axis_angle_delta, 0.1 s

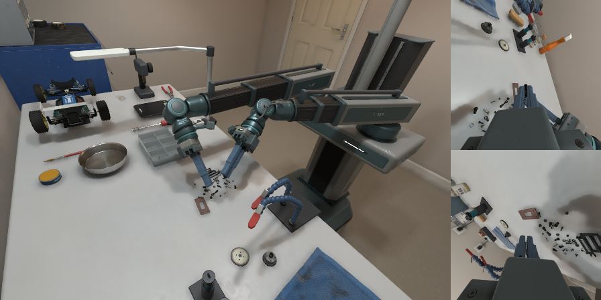R 764 38 806, -9 74 -66, -62 -56 -55, 4. L 719 63 849, 79 37 -49, 57 -16 81, 4. Camera 1006 419 1277, -49 -63 -61, -83 55 9

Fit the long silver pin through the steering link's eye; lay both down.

right position: 0.0 0.0 0.0; gripper: 0.0
left position: 0.2 -0.1 -0.4; rotation: -0.58 0.82 -0.03 0.8; gripper: 0.0
